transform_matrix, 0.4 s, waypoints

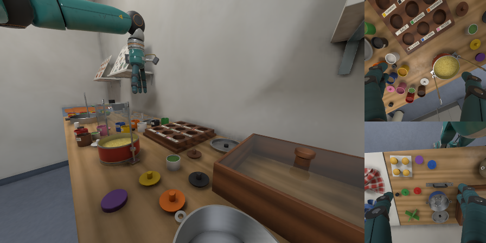R 290 -299 282, -1 -1 -100, 0 100 -1, 126, tips 0 -75 146, 12 74 147, -12 74 147. L 405 557 226, -1 0 -100, -58 -81 1, 126, tips 0 82 141, 12 -81 142, -12 -81 143. Base. Head 46 14. Camera 174 68 228, 67 70 -25, 72 -70 0
right matrix: -1.000 0.000 -0.006 0.290 0.000 1.000 -0.005 -0.299 0.007 -0.005 -1.000 0.282; gripper: 0.126; thumb: 0.000 -0.075 0.146; index: 0.012 0.074 0.147; middle: -0.012 0.074 0.147
left matrix: 0.811 -0.585 -0.013 0.405 -0.585 -0.811 0.001 0.557 -0.011 0.007 -1.000 0.226; gripper: 0.126; thumb: 0.000 0.082 0.141; index: 0.012 -0.081 0.142; middle: -0.012 -0.081 0.143
base: 0.000 0.000 0.000
head: 0.800 0.249

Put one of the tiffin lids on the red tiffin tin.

right matrix: -1.000 0.000 -0.006 0.289 0.000 1.000 -0.004 -0.300 0.006 -0.004 -1.000 0.283
left matrix: 0.811 -0.585 -0.012 0.404 -0.585 -0.811 0.002 0.556 -0.011 0.006 -1.000 0.228; index: 0.012 -0.080 0.143
base: 0.042 0.021 -0.003
head: 0.798 0.249
